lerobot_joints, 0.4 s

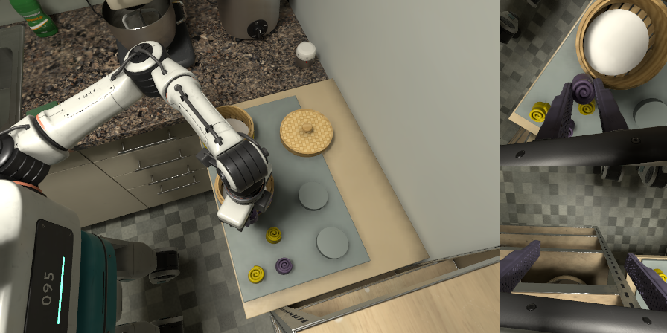R joints 124 59 -94 116 -63 105 -120, 358 -256 198, 0 0 -100, 0 100 0, 128. L joints 98 28 -84 94 98 -99 29, 467 108 106, 0 0 -100, 60 80 0, 32. Torso joints 361. Camera 459 -70 754, 4 41 -91, 98 -18 -3
{"right_j1.pos": 123.7, "right_j2.pos": 58.9, "right_j3.pos": -93.8, "right_j4.pos": 115.9, "right_j5.pos": -62.9, "right_j6.pos": 104.6, "right_j7.pos": -120.1, "right_grip.pos": 100, "left_j1.pos": 97.8, "left_j2.pos": 28.4, "left_j3.pos": -84.5, "left_j4.pos": 93.6, "left_j5.pos": 97.6, "left_j6.pos": -98.6, "left_j7.pos": 29.0, "left_grip.pos": 25, "t1.pos": 361.1}

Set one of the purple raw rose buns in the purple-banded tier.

{"right_j1.pos": 123.8, "right_j2.pos": 58.9, "right_j3.pos": -93.7, "right_j4.pos": 115.7, "right_j5.pos": -62.8, "right_j6.pos": 104.8, "right_j7.pos": -120.1, "right_grip.pos": 100, "left_j1.pos": 98.2, "left_j2.pos": 35.8, "left_j3.pos": -83.2, "left_j4.pos": 90.9, "left_j5.pos": 97.1, "left_j6.pos": -101.6, "left_j7.pos": 11.2, "left_grip.pos": 25, "t1.pos": 359.9}
